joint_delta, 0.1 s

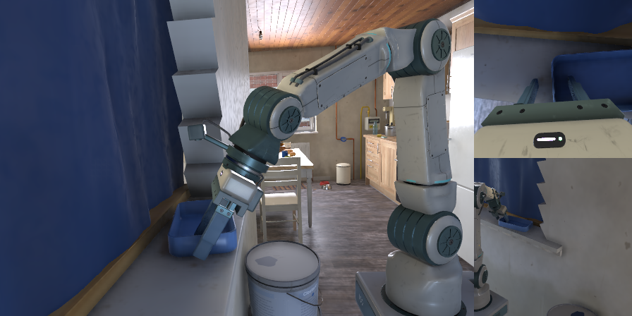R joints -24 1 8 112 -19 38 -147, 498 227 27, 52 10 -85, 19 -98 0, 60. Torso joints 590. Camera 395 675 219, 9 -98 -15, -99 -9 -5

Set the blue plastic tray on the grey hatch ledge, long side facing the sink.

R500500500500500500500461
